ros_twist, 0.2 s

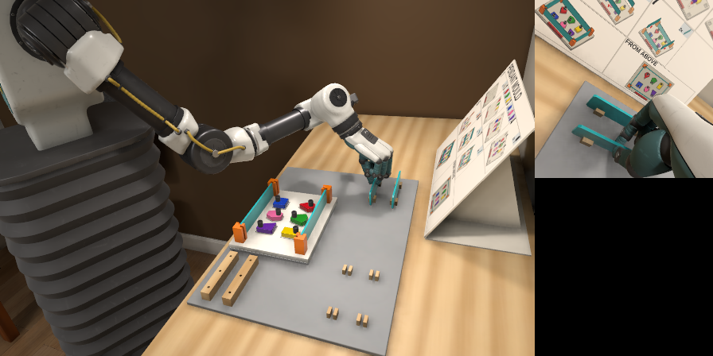R 555 -387 45, 0 0 -100, 41 -91 0, 0, tips 15 39 124, 16 53 125, 6 43 71, -10 40 63, -21 39 57. Base. Camera -124 -945 559, 48 73 -49, 80 -59 -10

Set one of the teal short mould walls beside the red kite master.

twist: {linear: {x: -0.010, y: 0.007, z: 0.149}, angular: {x: 0.00, y: 0.01, z: 0.11}}
gripper: {position: 0.000}
thumb: {thumb_x: 0.000, thumb_y: 0.000, thumb_z: 0.000}
index: {index_x: 0.000, index_y: 0.000, index_z: 0.000}
middle: {middle_x: 0.000, middle_y: 0.000, middle_z: -0.014}
ring: {ring_x: 0.000, ring_y: 0.000, ring_z: -0.007}
little: {little_x: 0.001, little_y: 0.005, little_z: -0.009}
cmd_vel: {linear: {x: 0.000, y: 0.000}, angular: {z: 0.00}}
